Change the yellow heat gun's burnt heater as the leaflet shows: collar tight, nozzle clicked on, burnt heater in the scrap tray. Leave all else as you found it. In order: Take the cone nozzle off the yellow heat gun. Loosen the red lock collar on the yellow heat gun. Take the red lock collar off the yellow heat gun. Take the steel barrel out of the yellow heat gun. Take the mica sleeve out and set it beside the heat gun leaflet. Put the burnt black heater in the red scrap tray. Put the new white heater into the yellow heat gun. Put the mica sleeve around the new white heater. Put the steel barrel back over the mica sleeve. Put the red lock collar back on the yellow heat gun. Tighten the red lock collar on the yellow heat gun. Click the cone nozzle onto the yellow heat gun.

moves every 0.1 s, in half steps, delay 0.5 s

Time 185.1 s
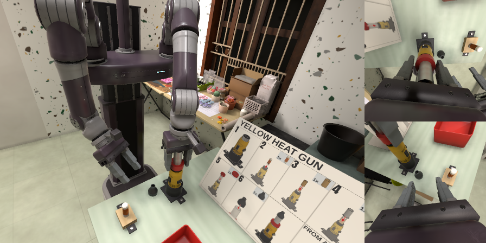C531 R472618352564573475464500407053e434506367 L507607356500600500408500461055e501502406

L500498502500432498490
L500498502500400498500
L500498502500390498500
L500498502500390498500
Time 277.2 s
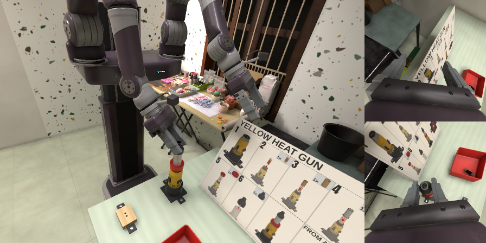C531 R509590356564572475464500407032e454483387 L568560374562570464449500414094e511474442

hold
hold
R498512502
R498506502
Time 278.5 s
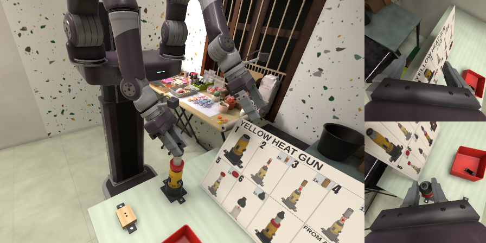C531 R509591356564573475464500407032e455484387 L569560374562570464449500414094e511474442

R475470506
R453440509500500500517
R438422507
R434414501
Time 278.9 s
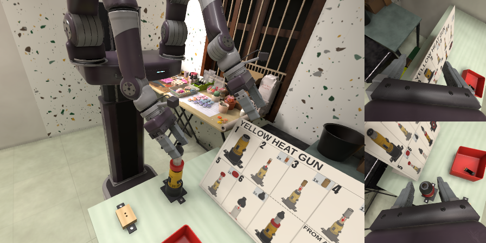C531 R509591356564573475464500407059e455483387 L568560374562570464449500414094e511474442

R437418495
R448428491
R469458492
R490484497
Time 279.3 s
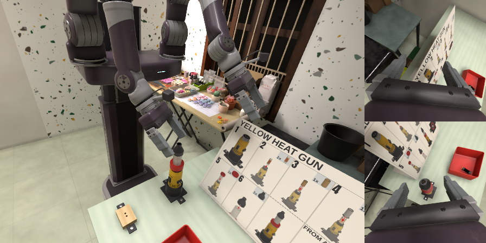C531 R504584357564573475464500407093e450477389 L569560374562570464449500414094e511474442

hold
hold
hold
hold
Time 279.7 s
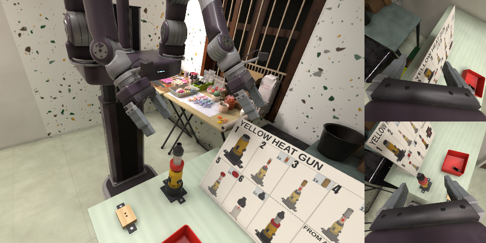C531 R491567356564573475464500407093e437463395 L568560374562570464449500414094e511474442

hold
hold
hold
hold
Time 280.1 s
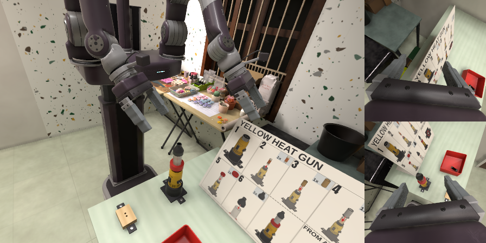C531 R490566355564573476464500407093e436461395 L568560374562570464449500414094e511474442

hold
hold
hold
hold
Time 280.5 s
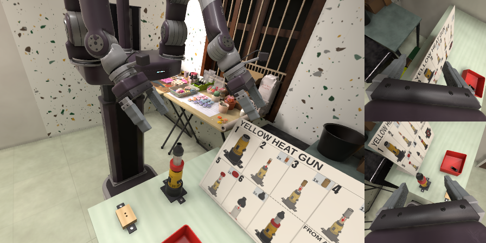C531 R490566355564573476464500407093e436461395 L568560374562570464449500414094e511474442

hold
hold
hold
hold
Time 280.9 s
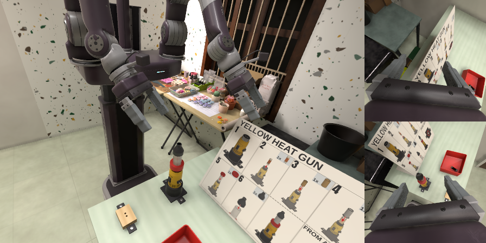C531 R490566355564573476464500407093e436461395 L568560374562570464449500414094e511474442

done
